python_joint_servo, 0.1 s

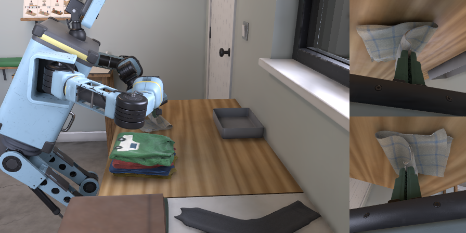R joints 108 48 -86 126 -101 55 -34, 436 -69 70, 14 56 -81, -91 -26 -33, 2. L joints 99 31 -81 134 -135 81 21, 417 14 65, 42 -38 -82, 90 27 34, 3. Torso joints 363. Base. Camera 268 -1474 602, 17 92 -36, 98 -18 0
right.servo_j([1.877, 0.838, -1.502, 2.193, -1.759, 0.960, -0.592])
right.gripper.move(0.002)
left.servo_j([1.720, 0.539, -1.421, 2.335, -2.351, 1.421, 0.361])
left.gripper.move(0.003)
torso.move(0.363)
base.move(0.000, 0.000, 0.000)

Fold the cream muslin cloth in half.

right.servo_j([1.894, 0.826, -1.488, 2.166, -1.711, 0.973, -0.634])
right.gripper.move(0.000)
left.servo_j([1.736, 0.539, -1.401, 2.332, -2.327, 1.437, 0.368])
left.gripper.move(0.005)
